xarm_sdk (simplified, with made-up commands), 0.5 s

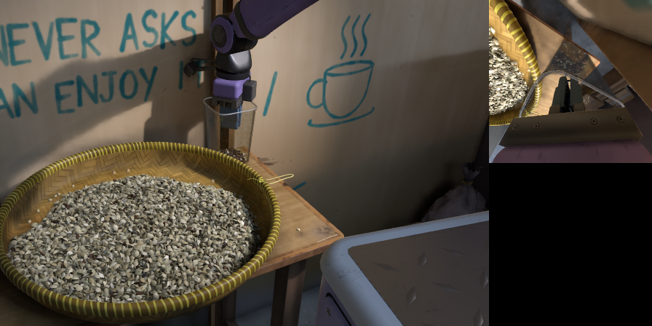R 1023 136 712, 0 1 -100, 82 -58 0, 5. Camera 90 434 1178, 81 -29 -50, -31 -95 4
arm.set_servo_cartesian([1022.7, 136.0, 712.0, -179.9, -0.5, 54.8])
arm.set_gripper_position(43)

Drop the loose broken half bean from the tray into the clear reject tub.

arm.set_servo_cartesian([1022.2, 136.3, 709.6, -179.9, -0.5, 54.8])
arm.set_gripper_position(133)
